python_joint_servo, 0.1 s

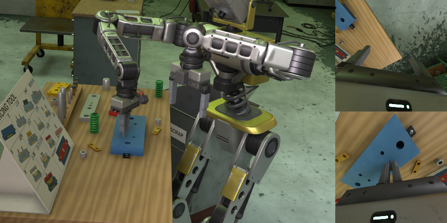R joints 98 36 -111 110 -91 72 -33, 403 -126 63, 2 0 -100, 96 28 2, 8. L joints 114 43 -97 96 -71 98 -127, 445 195 265, 0 0 -100, 0 100 0, 110. Torso joints 379. Base. Camera 1494 1148 833, -66 -65 -38, -72 69 7
right.servo_j([1.705, 0.628, -1.942, 1.919, -1.586, 1.256, -0.582])
right.gripper.move(0.008)
left.servo_j([1.998, 0.752, -1.690, 1.676, -1.241, 1.711, -2.211])
left.gripper.move(0.110)
torso.move(0.379)
base.move(0.000, 0.000, 0.000)

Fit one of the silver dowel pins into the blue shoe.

right.servo_j([1.698, 0.622, -1.947, 1.911, -1.584, 1.258, -0.585])
right.gripper.move(0.000)
left.servo_j([2.000, 0.748, -1.689, 1.669, -1.239, 1.715, -2.213])
torso.move(0.377)
